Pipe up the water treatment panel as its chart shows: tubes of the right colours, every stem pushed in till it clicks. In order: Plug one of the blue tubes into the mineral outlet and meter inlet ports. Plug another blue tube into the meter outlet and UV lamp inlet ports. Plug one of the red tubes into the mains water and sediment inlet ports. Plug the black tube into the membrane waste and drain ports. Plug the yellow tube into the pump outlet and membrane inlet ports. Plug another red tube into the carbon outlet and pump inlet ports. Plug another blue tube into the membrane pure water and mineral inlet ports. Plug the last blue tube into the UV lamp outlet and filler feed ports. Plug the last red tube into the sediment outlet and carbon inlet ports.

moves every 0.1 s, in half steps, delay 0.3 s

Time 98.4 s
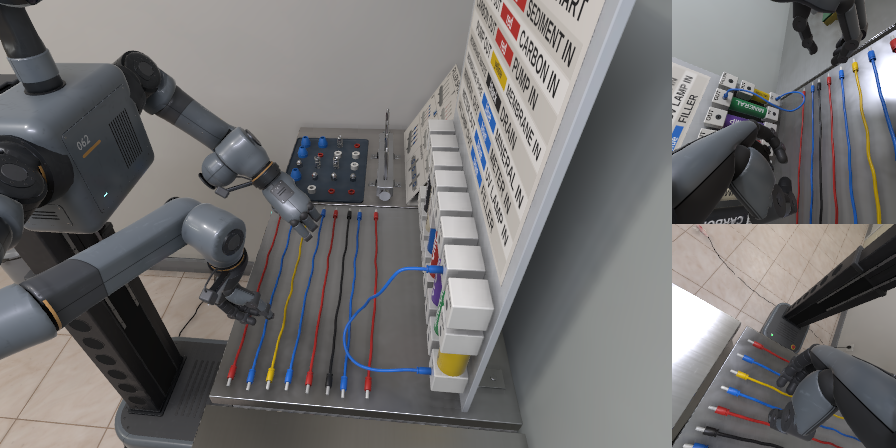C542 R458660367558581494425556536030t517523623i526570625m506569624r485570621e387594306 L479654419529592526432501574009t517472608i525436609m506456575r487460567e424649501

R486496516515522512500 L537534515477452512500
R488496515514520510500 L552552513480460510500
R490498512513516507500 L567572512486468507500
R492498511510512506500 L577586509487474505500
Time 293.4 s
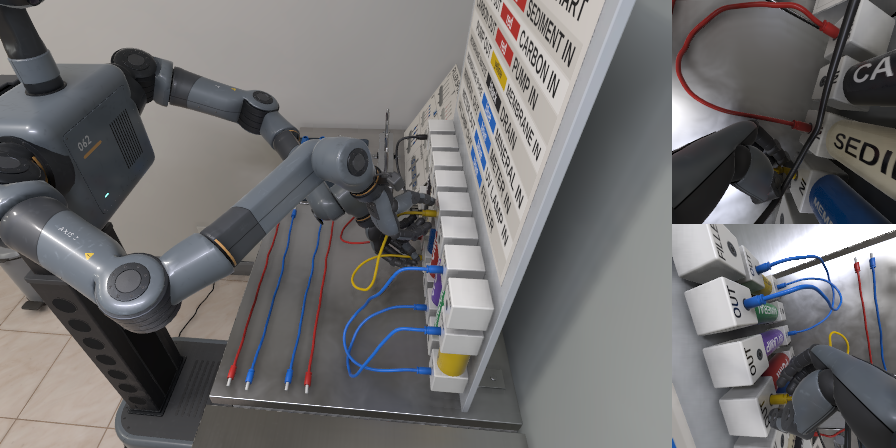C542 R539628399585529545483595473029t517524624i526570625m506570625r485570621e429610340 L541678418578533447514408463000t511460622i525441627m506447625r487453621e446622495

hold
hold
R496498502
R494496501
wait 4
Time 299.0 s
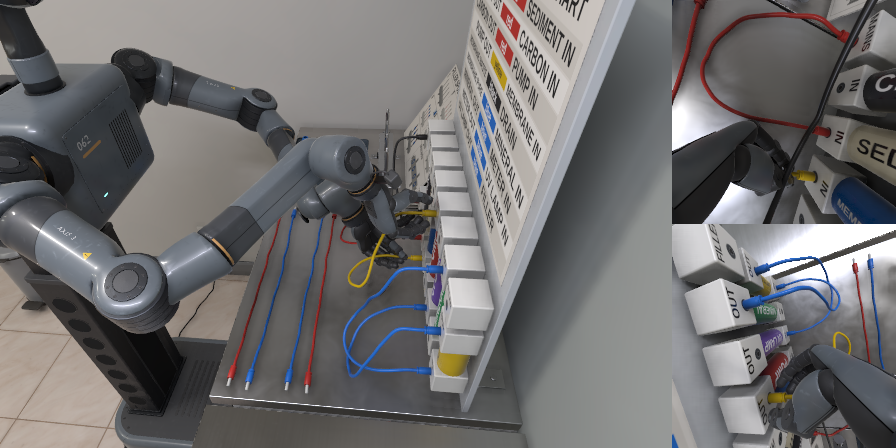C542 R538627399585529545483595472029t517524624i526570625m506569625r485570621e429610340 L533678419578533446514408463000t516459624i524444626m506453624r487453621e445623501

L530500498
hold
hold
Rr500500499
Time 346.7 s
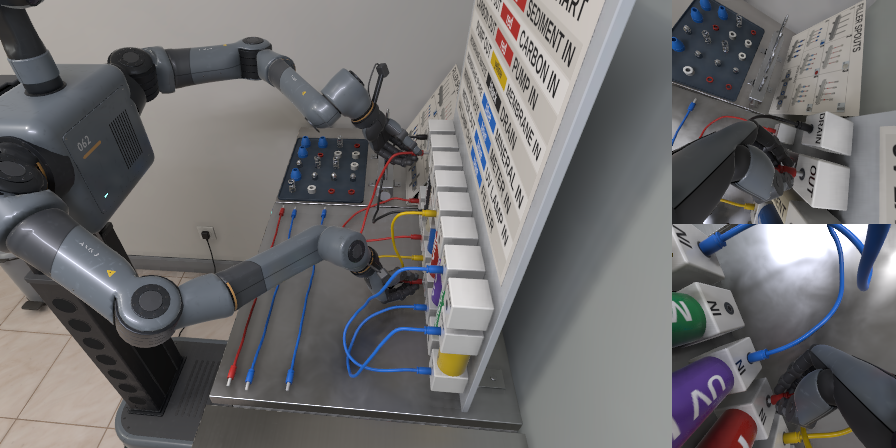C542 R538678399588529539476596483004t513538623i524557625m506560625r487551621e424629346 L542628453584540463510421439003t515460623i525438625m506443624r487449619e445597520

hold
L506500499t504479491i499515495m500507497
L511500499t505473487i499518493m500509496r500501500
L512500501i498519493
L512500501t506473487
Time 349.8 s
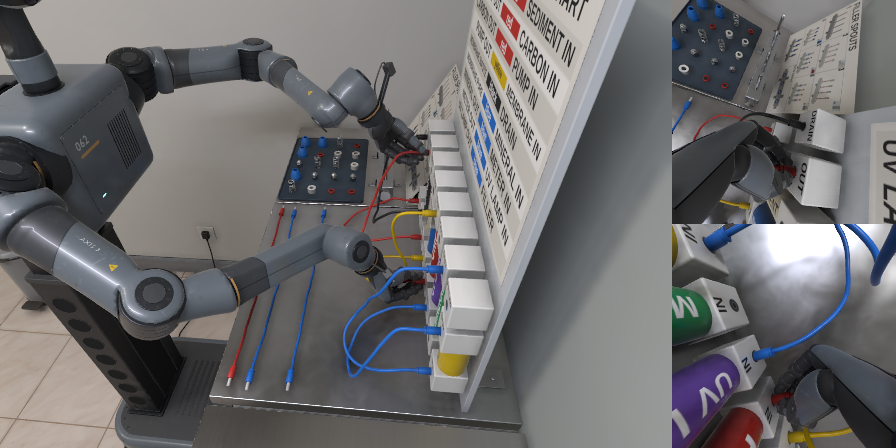C542 R540678399588529539476596483003t511539622i524557625m506560625r487551621e426628348 L545627453584540463510422439001t515458622i525437625m506442625r487451620e447597517

R517502502 L504502500
R513502502 L503500501
R505500502 L498500501
R496500502 L494500501
R494498501 L493498499
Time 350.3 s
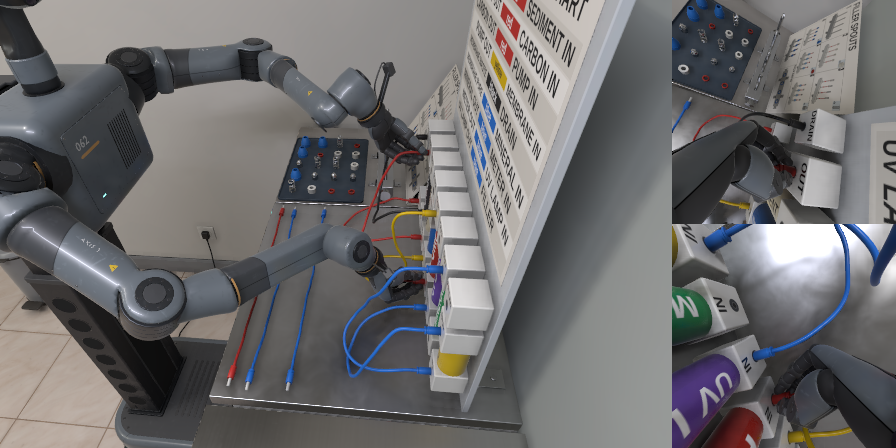C542 R540678399588529539476596483003t511539622i524557625m506560625r487551621e426628348 L545627453584540463510421439001t515458622i525437625m506443625r487451620e446597517

R492498502 L493498499
R492498502 L491498500
hold
R492500502 L493498499
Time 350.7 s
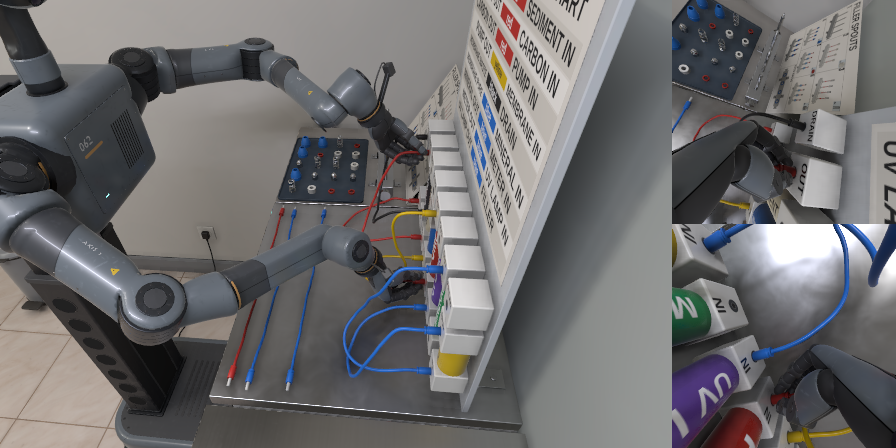C542 R539678399588529539476596483003t512539622i524557625m506560625r487551621e425628347 L545627453584540463510421439001t515458622i525438625m506443625r487451620e446597518

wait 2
R494500501t508526488i499482492m500490495r500501500 Lt505477489i498519493m500509496r500498500
Rt506511496i500495497m500497498r499508501 L493498499t503493497i499509497m500500498r499491501
R496500500t504492500i501510500m500507499r499516501 L497498499t502512501i500497499m500492500r499484501
R497500499t503486501i501512500m500508499r499513500 Lt501518502i501493500r498483501
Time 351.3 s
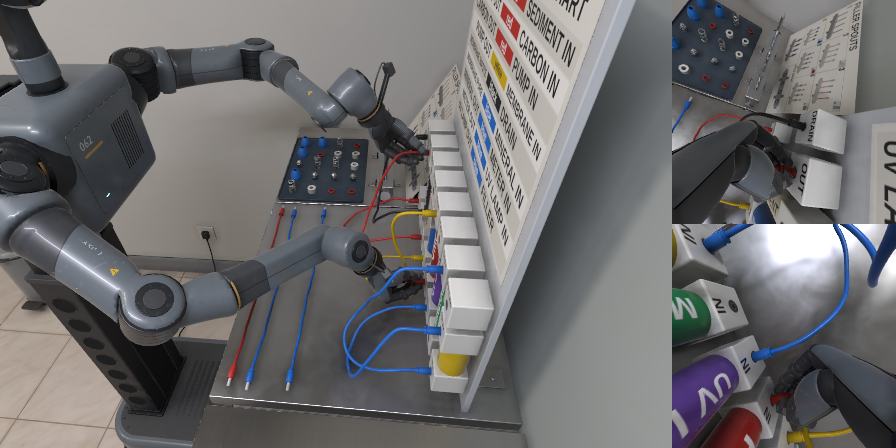C542 R539678399588529539476596483003t512539622i524557625m506560625r487551621e425628347 L545627453584539463510421439001t515458622i525437625m506443625r487451620e446597518

R497500499t503484501i501512499m500509499r499508499 L498498501t501518502i501493500m500490500r499487501
R496498497t501490501i501506500m500505500r500505499 L497498504t500510501i501495500m500491500
R486496490t501497500i500501500m500502500 L489496508i500499500m500495500r500498500
R474492480499500498500 L477488516t500500499m500499500
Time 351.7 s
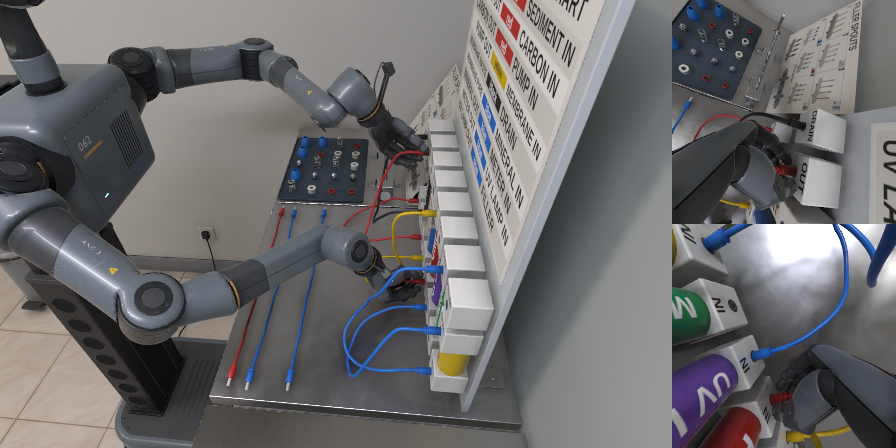C542 R539678399588529539476596483021t516529623i525567625m506567624r486566621e425628347 L545627453584539463510421439021t517471624i525432625m506435625r486434621e446597518

R465488467499498494500t500501500e463510454 L467478528500498500500
R459486456500496491500 L460470536500496500500t500499500m500501500
R459488456500496491500 L463468537500496500500m500501500
R463490463498496492500 L465474532500496500500
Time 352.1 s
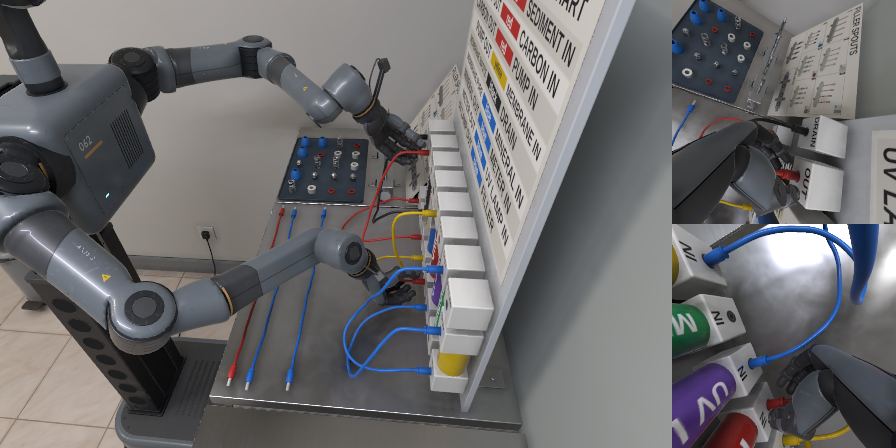C542 R535677396588528539477596482030t517524623i526570625m506570624r485569621e423628343 L542625456584539463510421439030t517477624i526430625m506429625r485430621e444596521

R457498477497498495500 L452488520500496500500
R446502487495498496500 L434498512
R431504493 L412500508
R419502495496498497500 L395498510500498500500
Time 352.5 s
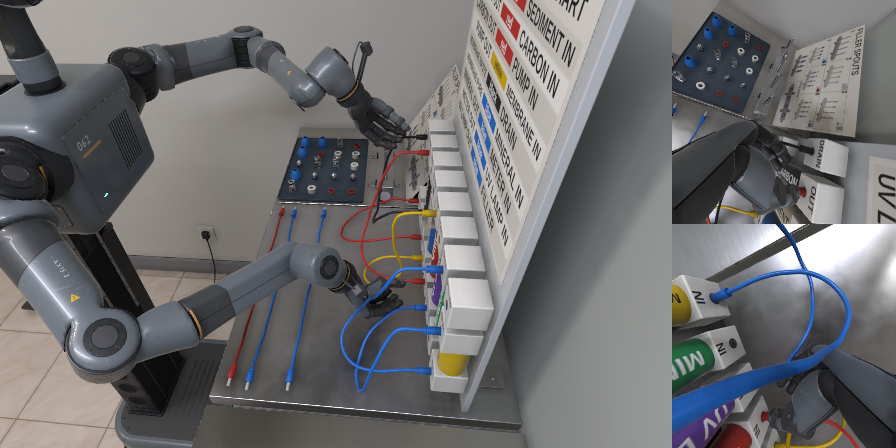C542 R526674388588523541484597481029t517524623i526569625m506570624r485570621e413629332 L533619463585539465511421440029t517476624i526430625m506430625r485430621e439593529

R406500502e435510466 L390498510
R400500507499500498500 L395506510497496504500
R396500509 L409522511491484514500
R397498511500502500500 L426540514482472523500
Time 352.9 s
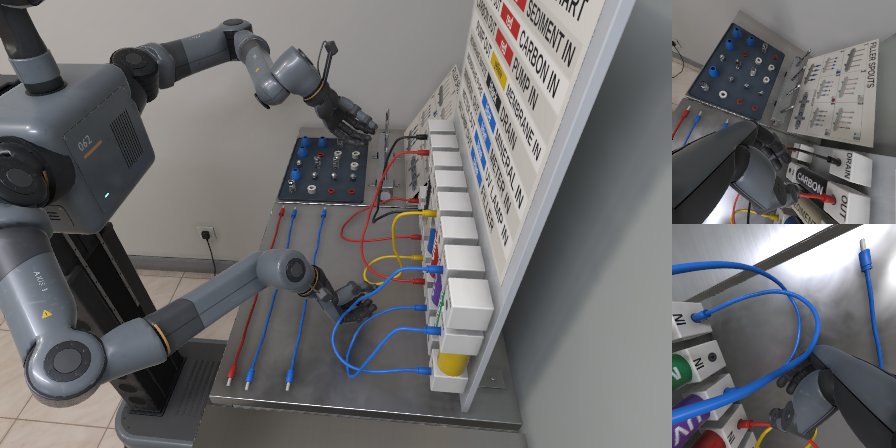C542 R510675386588523541486596477029t517524623i526569625m506570624r485570621e403630324 L513619466586538467512421440029t517476624i526430625m506430625r485430621e431591538

R411488506505508509500 L439552516475464531500e483494511
R428476497511518517500 L446560517471458535500
R453462488516528526500 L450558517470456534500
R474456484517530532500 L454554515474460532500
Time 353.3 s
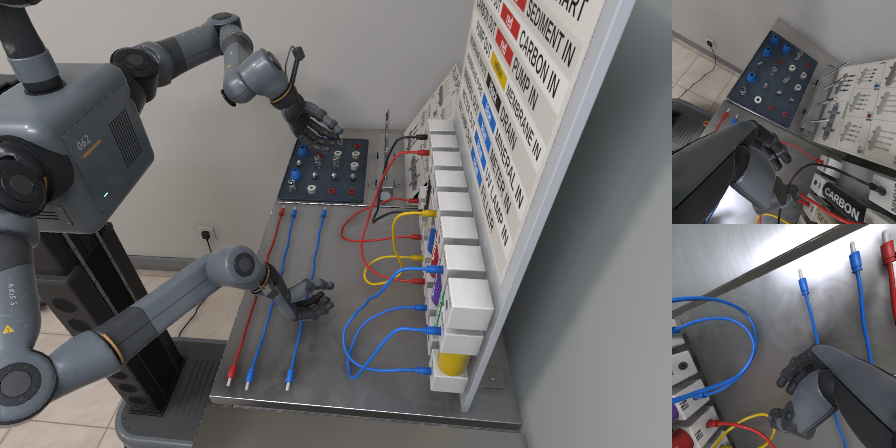C542 R487675388589523540485596478029t517524623i526569625m506570624r485570621e388631317 L494625469585545475529418451029t517476624i526430625m506430625r485430621e423588545

R488466490513522525500 L470538511481474524500
R495482496507512514500 L485520506490486512500
R501492497504506507500 L495506503496494505500
hold
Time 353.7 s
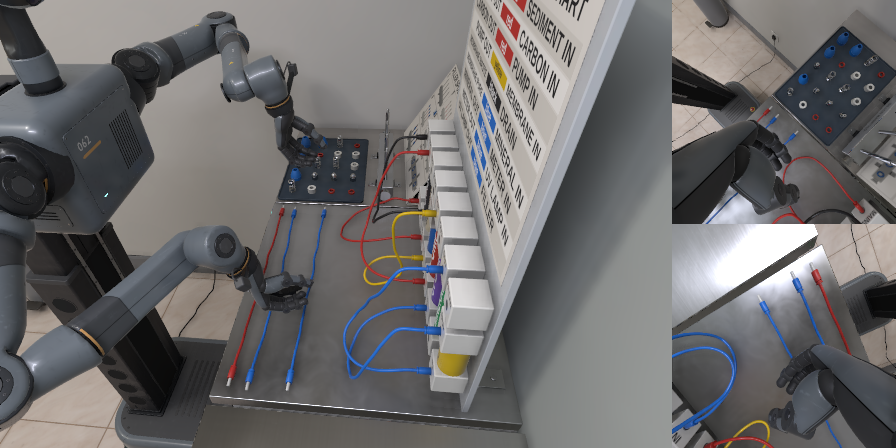C542 R478667385589536526464593493029t517524623i526569625m506570624r485570621e384626313 L483638473578562488559422481029t517476624i526430625m506430625r485430621e419588547

hold
R500500500
hold
Rt500496501i501505501m500496498r500499500
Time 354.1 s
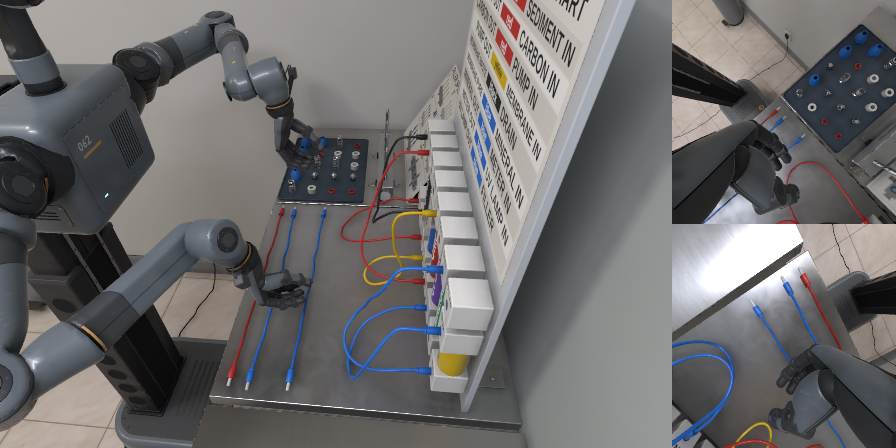C542 R477666385589540524460591497029t517524623i526569625m506570624r485570621e386625313 L482639473576564489562423486029t517476624i526430625m506430625r485430621e418588548

Rt500485502i502517503m500484487r501489495
Rt500474501i503528501m500477471r502475477 L499500498
Rt500470498i502527498m500482463r502472457
Rt500478496i502517496m500490470r501484459
Rr500496475
Rm500498493r500501489
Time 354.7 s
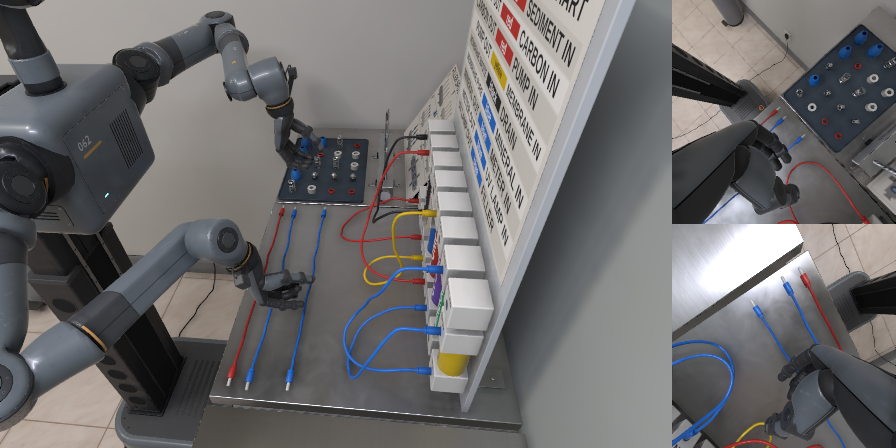C542 R477666385589540524460591497045t517509626i527588628m506553609r487555612e386625313 L482639473576564489562423486029t517476624i526430625m506430625r485430621e418588548

Rm500500495r500501494
Rr500501497
hold
Rt500507502i500501500
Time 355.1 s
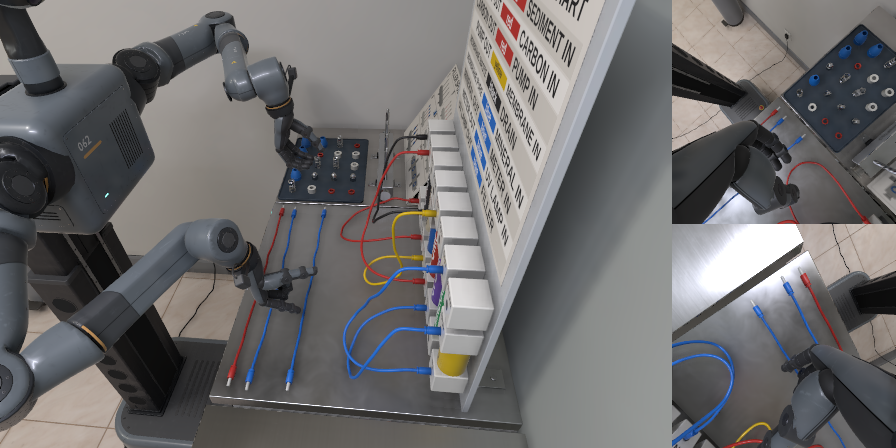C542 R477666385589540524460591497068t517488622i529601625m506543578r487539570e386625313 L482639473576564489562423486029t517476624i526430625m506430625r485430621e418588548

R498500501500502500500t500514502i499495500
R498498501503504501500t500516499i499490500
R496494502510514502500t500513494i499490498
R494488505517528502500t500511488i499491493e492526511 L500502500501500502500
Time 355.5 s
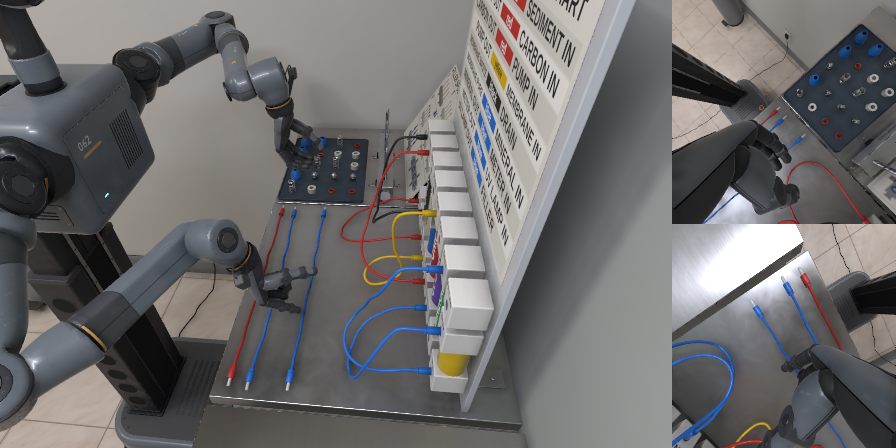C542 R477666385589540523460591497065t517491623i529601625m506544575r487540567e386625313 L482639473576564489562423486029t517476624i526430625m506430625r485430621e418588548

R491484509526540502500t500512486i499489486 L499502498499498503500
R489480510533550503500t500511490i499489486 L496504497497496504500
R489478510536554504500t500510495i499490491 L495506496496494505500
R490478512536554504500t500510499i499490497 L495508494496492505500
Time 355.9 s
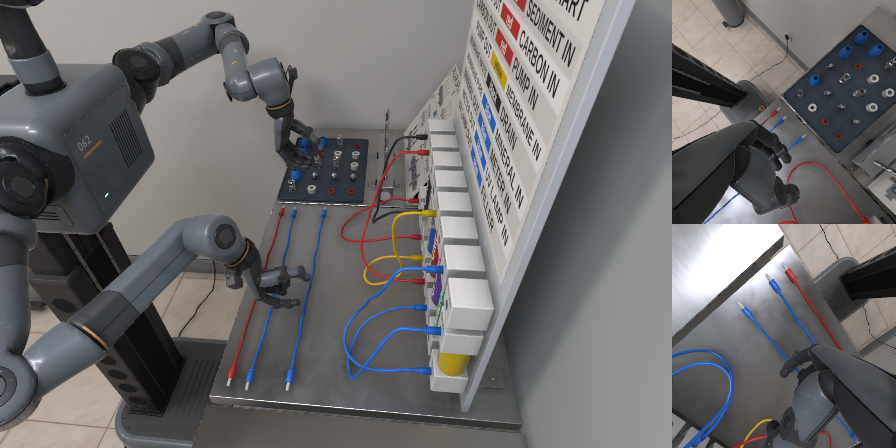C542 R476664385591539514459590512038t517510615i527585621m506544575r487540567e385627314 L482640473576564490563424486029t517476624i526430625m506430625r485430621e418588548

R490476512536554504500t500504500i499489500 L493510490493490508500
R489476510536556504500i499495500 L492512489492488511500
R491476509536556504500i499496500e502548542 L489514488490486512500
R492478511534554505500t501500500e503546546 L489516488490484512500
